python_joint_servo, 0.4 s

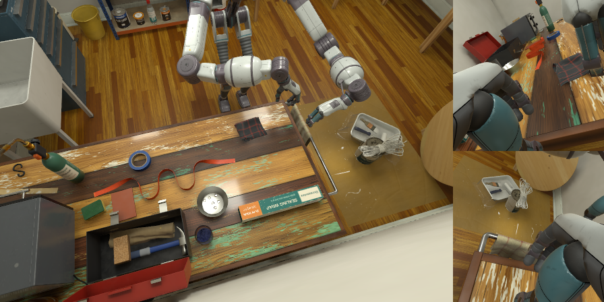R joints 97 28 -68 101 71 -78 -4, 698 50 119, -3 -19 -98, 33 92 -19, 45, tips 21 25 153, 30 91 154, 6 90 155. L joints 80 28 -28 70 90 -82 -56, 861 158 107, 0 -31 -95, -24 92 -31, 45, tips 21 -26 153, 30 -91 154, 5 -90 155. Torso joints 388. Base. Camera 1421 -489 1192, -43 13 -90, 28 96 0
right.servo_j([1.695, 0.485, -1.184, 1.766, 1.242, -1.360, -0.075])
right.gripper.move(0.045)
right.move_thumb(0.021, 0.025, 0.153)
right.move_index(0.030, 0.091, 0.154)
right.move_middle(0.006, 0.090, 0.155)
left.servo_j([1.403, 0.481, -0.485, 1.216, 1.565, -1.424, -0.986])
left.gripper.move(0.045)
left.move_thumb(0.021, -0.026, 0.153)
left.move_index(0.030, -0.091, 0.154)
left.move_middle(0.005, -0.090, 0.155)
torso.move(0.388)
base.move(0.000, 0.000, 0.000)

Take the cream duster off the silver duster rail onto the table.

right.servo_j([1.719, 0.335, -1.267, 1.663, 1.218, -1.377, -0.153])
right.move_thumb(0.021, 0.026, 0.153)
right.move_index(0.030, 0.090, 0.154)
right.move_middle(0.006, 0.091, 0.154)
left.servo_j([1.382, 0.487, -0.466, 1.146, 1.617, -1.474, -1.204])
left.gripper.move(0.044)
left.move_index(0.030, -0.090, 0.154)
left.move_middle(0.005, -0.091, 0.155)
torso.move(0.389)
